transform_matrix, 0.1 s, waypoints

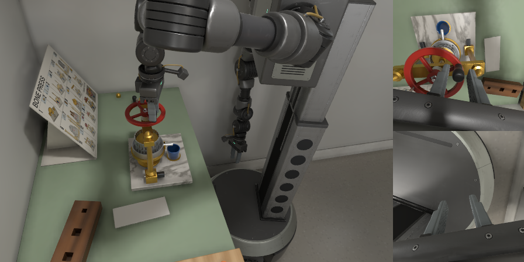R 82 -174 397, 3 24 -97, 47 -86 -19, 40. L 447 263 1031, 0 0 -100, 5 100 0, 32. Base. Camera 326 942 1572, -1 -75 -66, -100 -4 6
right matrix: 0.881 0.473 0.030 0.082 0.454 -0.860 0.235 -0.174 0.137 -0.194 -0.971 0.397; gripper: 0.040
left matrix: -0.999 0.048 -0.001 0.447 0.048 0.999 0.001 0.263 0.001 0.001 -1.000 1.031; gripper: 0.032
base: 0.000 0.000 0.000

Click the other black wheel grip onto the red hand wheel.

right matrix: 0.881 0.473 0.030 0.082 0.454 -0.860 0.235 -0.174 0.137 -0.193 -0.971 0.397
left matrix: -0.990 0.142 0.001 0.467 0.142 0.990 0.000 0.253 -0.001 0.000 -1.000 1.071
